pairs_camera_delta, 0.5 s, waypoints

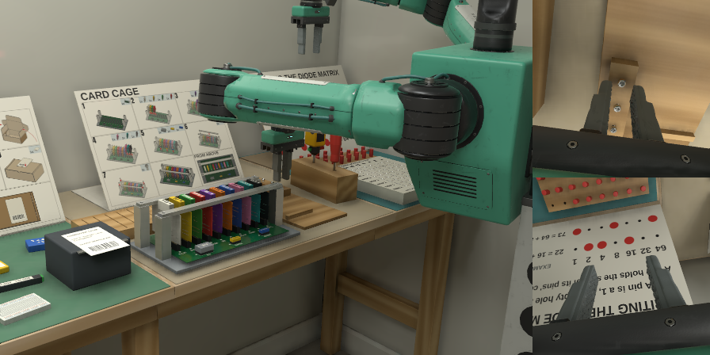R 123 -368 1918, -3 96 29, -74 18 -65, 50. L 39 -5 1708, -4 96 29, -74 17 -65, 20. Base. Camera 549, 3 -96 -29

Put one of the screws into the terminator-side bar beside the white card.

R: position x=+0 y=+0 z=+0 rotation rx=+0.1 ry=+0.0 rz=+0.0 | L: position x=+0 y=+18 z=+4 rotation rx=-0.1 ry=+0.0 rz=+0.0 | base forward=+0 left=+0 turn_left=+0.0
